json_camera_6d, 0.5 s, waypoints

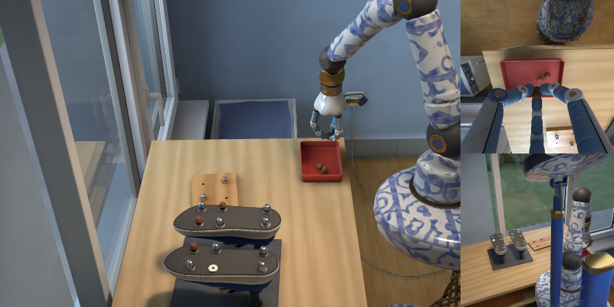R 288 -54 1962, 6 79 61, -56 53 -64, 13, tips 0 -15 146, 12 6 145, -14 7 146. Base. Camera 1278, -6 -80 -60
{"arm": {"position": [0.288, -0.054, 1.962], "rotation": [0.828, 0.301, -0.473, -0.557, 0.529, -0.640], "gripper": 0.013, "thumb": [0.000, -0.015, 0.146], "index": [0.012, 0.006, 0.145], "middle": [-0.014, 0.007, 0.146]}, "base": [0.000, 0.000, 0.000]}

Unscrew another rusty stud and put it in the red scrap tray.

{"arm": {"position": [0.292, -0.019, 2.000], "rotation": [0.829, 0.300, -0.471, -0.556, 0.530, -0.640], "gripper": 0.000, "thumb": [0.001, -0.005, 0.141], "index": [0.004, 0.002, 0.141], "middle": [-0.005, 0.000, 0.141]}, "base": [0.000, 0.000, 0.000]}
